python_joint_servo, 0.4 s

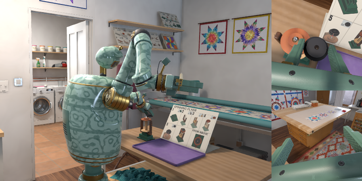R joints 167 4 84 136 -34 -95 60, 237 -613 1327, 82 -56 -12, -52 -82 25, 110. L joints 82 56 -87 126 66 -109 -52, 519 281 1035, 68 27 -68, 37 -93 0, 51. Torso joints 361. Base. Camera -362 -1344 1411, 42 90 -11, 91 -42 2
right.servo_j([2.919, 0.063, 1.462, 2.378, -0.589, -1.664, 1.053])
right.gripper.move(0.110)
left.servo_j([1.428, 0.978, -1.515, 2.193, 1.160, -1.895, -0.915])
left.gripper.move(0.051)
torso.move(0.361)
base.move(0.000, 0.000, 0.000)

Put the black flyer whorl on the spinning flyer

left.servo_j([1.427, 0.979, -1.514, 2.182, 1.156, -1.889, -0.920])
left.gripper.move(0.041)
